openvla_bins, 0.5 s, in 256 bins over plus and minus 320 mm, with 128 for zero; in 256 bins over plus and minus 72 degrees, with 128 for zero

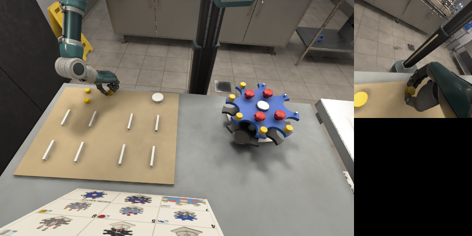R -306 -124 797, -3 59 80, 62 -62 48, 19, tips 15 27 124, 24 59 126, 6 63 125, -10 40 66, -21 39 60. Base. Camera 611, 4 -59 -81

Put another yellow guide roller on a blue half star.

135 123 120 128 128 128 0 128 132 127 128 126 127 128 127 127 128 128 127 128 128 127 128 128 128
